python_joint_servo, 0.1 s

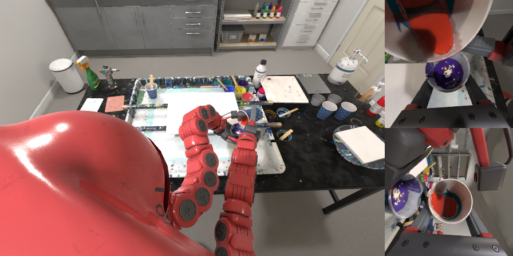R joints -20 8 -18 19 -44 -6 105, 691 229 259, 91 42 -7, 9 -3 99, 61. L joints 51 6 -29 24 -12 -37 100, 645 236 139, 54 -45 -71, -64 -76 0, 59. Torso joints 717. Camera 140 53 818, 46 43 -78, 68 -73 0
right.servo_j([-0.357, 0.140, -0.310, 0.337, -0.770, -0.104, 1.828])
right.gripper.move(0.061)
left.servo_j([0.897, 0.109, -0.507, 0.428, -0.209, -0.650, 1.752])
left.gripper.move(0.059)
torso.move(0.717)

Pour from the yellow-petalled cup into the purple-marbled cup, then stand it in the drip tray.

right.servo_j([-0.353, 0.139, -0.307, 0.332, -0.795, -0.087, 1.839])
right.gripper.move(0.059)
left.gripper.move(0.058)
